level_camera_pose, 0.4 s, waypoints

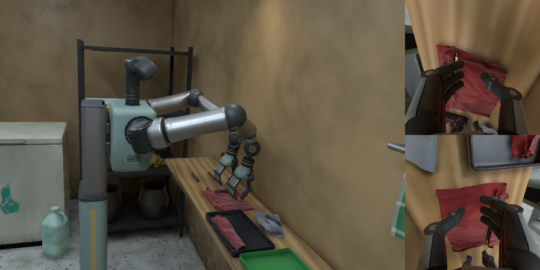R 204 626 1489, -20 98 -6, -93 -21 -30, 28, tips 0 -23 145, 23 22 147, 0 22 147, -23 22 147. L 148 627 1660, -19 98 -6, 93 20 30, 31, tips 0 25 145, 23 -24 147, 0 -24 147, -23 -24 147. Base. Camera 691, 1 23 97, 100 -6 0
R551657622480598494407479470028t500500500i500500500m500500500r500500500 L537657665481598494593520530031t500500500i500500500m500500500r500500500 B500500500

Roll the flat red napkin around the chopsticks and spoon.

R555653623490599497405490469038t500493500i500506500m500506500r500506500 L542653665491600497595510530041t500506500i500494500m500494500r500494500
